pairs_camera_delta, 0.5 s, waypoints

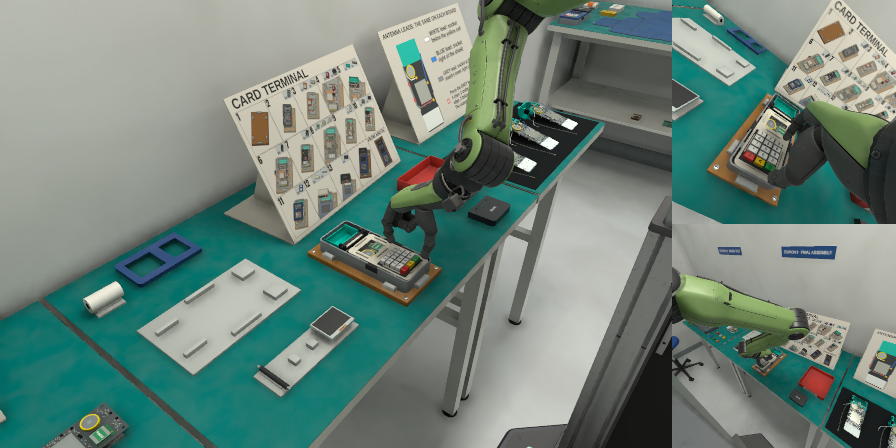R 127 35 932, 0 82 57, -78 -36 52, 36, tips 15 12 125, 15 82 126, 6 44 75, -10 41 66. Base. Camera 1443, 0 -82 -57

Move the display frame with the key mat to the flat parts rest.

position x=+0 y=+7 z=+5 rotation rx=+0.0 ry=-0.2 rz=+0.2 grip=+1 thumb thumb_x=+0 thumb_y=+0 thumb_z=+0 index index_x=+0 index_y=+0 index_z=+0 middle middle_x=+0 middle_y=+1 middle_z=-1 ring ring_x=+0 ring_y=+0 ring_z=+0 | base forward=+0 left=+0 turn_left=+0.0
